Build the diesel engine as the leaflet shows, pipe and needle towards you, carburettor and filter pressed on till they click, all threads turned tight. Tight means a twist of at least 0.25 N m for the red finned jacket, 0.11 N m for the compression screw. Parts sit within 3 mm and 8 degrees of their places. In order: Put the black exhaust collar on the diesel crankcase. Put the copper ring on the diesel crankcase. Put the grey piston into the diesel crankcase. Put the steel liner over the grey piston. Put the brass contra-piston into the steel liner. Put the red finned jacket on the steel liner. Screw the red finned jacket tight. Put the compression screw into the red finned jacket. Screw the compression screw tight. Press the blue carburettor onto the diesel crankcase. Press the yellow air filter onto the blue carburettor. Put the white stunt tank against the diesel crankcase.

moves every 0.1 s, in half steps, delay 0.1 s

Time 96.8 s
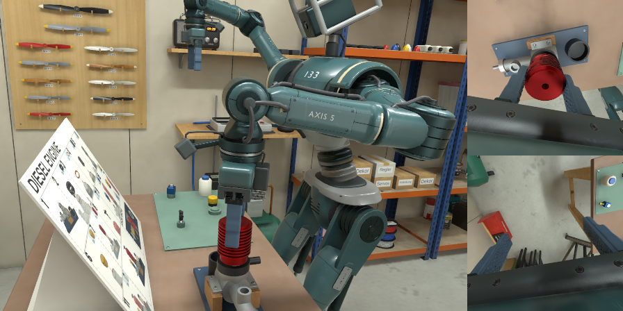C515 R467511572500600501530501405110e516466627 L504568383498600502516498599052e578524397

L500500498499606504500
L500500498497612503500e502492499
L501500496497612503500
L501500496497612503500
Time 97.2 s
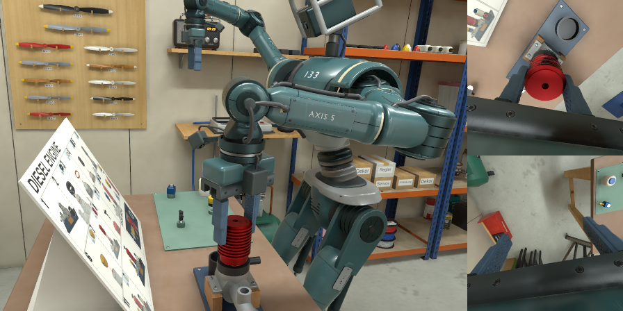C515 R467511571500600501530501405110e516467627 L504568383498600503581500559052e578524397

L500500498497612503500
L499500498495612503500
L499500498497612505500
L500500498497610505500
